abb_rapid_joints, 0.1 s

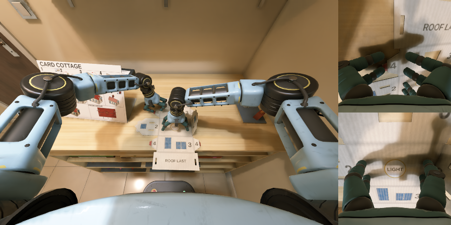R joints 89 20 -110 97 -94 70 -11, 426 -33 13, 0 0 -100, -2 -100 0, 112, tips 19 -66 131, 19 67 131, -19 67 131, -19 -66 131. L joints 90 20 -116 69 -67 56 -51, 545 68 7, -1 -26 -97, -2 -97 26, 35, tips 19 26 110, 19 -26 110, -19 -28 112, -19 26 110. Torso joints 664. Base. Head 0 54. Camera 123 1 555, 59 0 -81, 0 -100 0
T_ROB_R: MoveAbsJ [89.3,20.3,-110.1,97.1,-93.5,69.7,-11.3], vmax, fine, tool0;
T_ROB_R: g_MoveTo 111.7;
T_ROB_R: Set_thumb [18.8,-66.0,130.9];
T_ROB_R: Set_index [18.6,67.0,131.1];
T_ROB_R: Set_middle [-18.6,67.0,130.7];
T_ROB_R: Set_ring [-18.6,-66.4,131.3];
T_ROB_L: MoveAbsJ [90.2,20.2,-116.4,69.1,-67.2,55.7,-50.9], vmax, fine, tool0;
T_ROB_L: g_MoveTo 35.3;
T_ROB_L: Set_thumb [18.6,25.9,110.4];
T_ROB_L: Set_index [18.6,-25.6,109.9];
T_ROB_L: Set_middle [-18.6,-27.9,112.0];
T_ROB_L: Set_ring [-18.6,26.1,110.4];
Set_torso [664.0];
Set_base [0.0,0.0,0.0];
Set_head [0.0,53.9];

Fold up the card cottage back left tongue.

T_ROB_R: MoveAbsJ [88.1,19.7,-110.9,95.8,-93.9,69.0,-11.8], vmax, fine, tool0;
T_ROB_R: g_MoveTo 102.2;
T_ROB_R: Set_thumb [19.4,-63.4,131.5];
T_ROB_R: Set_index [18.6,60.0,133.9];
T_ROB_R: Set_middle [-18.6,58.0,133.7];
T_ROB_R: Set_ring [-18.6,-62.4,132.3];
T_ROB_L: MoveAbsJ [90.2,19.2,-116.1,68.3,-66.9,56.1,-50.6], vmax, fine, tool0;
T_ROB_L: Set_thumb [18.6,25.5,109.9];
T_ROB_L: Set_index [18.6,-26.2,109.9];
T_ROB_L: Set_middle [-18.6,-23.9,109.0];
T_ROB_L: Set_ring [-18.6,26.0,110.5];
Set_torso [662.9];
